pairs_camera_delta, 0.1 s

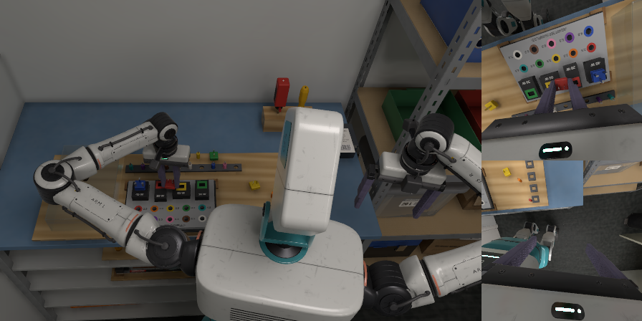R 349 110 991, -7 62 78, 98 17 -5, 128. L -222 70 1316, -6 62 78, -100 -10 0, 31. Base. Camera 2030, 7 -62 -78

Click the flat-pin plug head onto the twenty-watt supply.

L: position x=-27 y=-10 z=+6 rotation rx=+0.6 ry=-4.2 rz=-4.8 grip=-31 | base forward=+0 left=+0 turn_left=+0.0
